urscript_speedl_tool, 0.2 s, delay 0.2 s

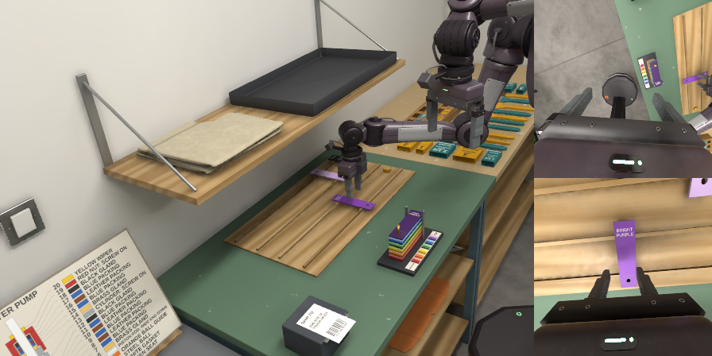R 184 836 1418, 0 100 0, 62 0 79, 47. L 347 466 985, 1 100 0, -46 0 89, 110. Base. Camera 909, -6 47 88, 99 13 0

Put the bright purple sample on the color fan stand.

speedl(in_tool([0.000, 0.009, -0.002, 0.01, 0.00, 0.00]), a=5) # right
rq_move(147) # right
speedl(in_tool([-0.012, 0.006, -0.004, 0.01, 0.01, 0.00]), a=5) # left
rq_move(0) # left
set_base([-0.002, -0.001, 0.00])
